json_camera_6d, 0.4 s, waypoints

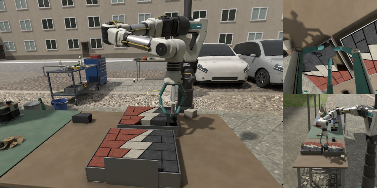R 142 92 715, 2 96 29, -92 13 -37, 40, tips 0 -30 199, 15 9 198, -27 16 199. Base. Camera 404, -2 -96 -28
{"arm": {"position": [0.142, 0.092, 0.715], "rotation": [0.391, 0.255, -0.884, -0.920, 0.130, -0.370], "gripper": 0.040, "thumb": [0.000, -0.030, 0.199], "index": [0.015, 0.009, 0.198], "middle": [-0.027, 0.016, 0.199]}, "base": [0.000, 0.000, 0.000]}

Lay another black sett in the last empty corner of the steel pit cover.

{"arm": {"position": [0.144, 0.092, 0.715], "rotation": [0.389, 0.249, -0.887, -0.921, 0.129, -0.367], "gripper": 0.025, "thumb": [0.000, -0.015, 0.196], "index": [-0.001, 0.000, 0.192], "middle": [-0.008, 0.003, 0.193]}, "base": [0.000, 0.000, 0.000]}
